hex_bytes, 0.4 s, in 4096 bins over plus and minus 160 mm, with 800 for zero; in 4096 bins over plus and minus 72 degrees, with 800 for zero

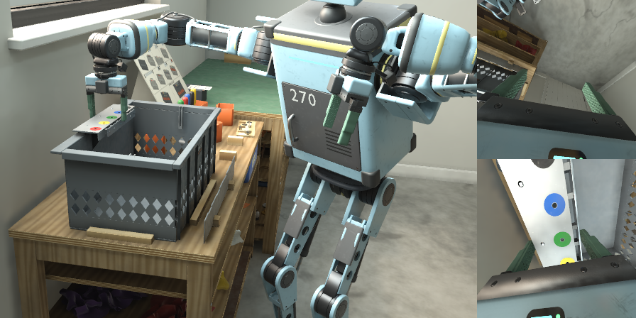R -371 447 1484, 2 100 0, 99 -2 -15, 88. L 227 320 1040, -20 98 -2, 9 0 -100, 110. Base. Camera 703, 2 36 93, 100 -5 0

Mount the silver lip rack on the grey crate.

7E97C881F800800800517800800800800800800000800800800
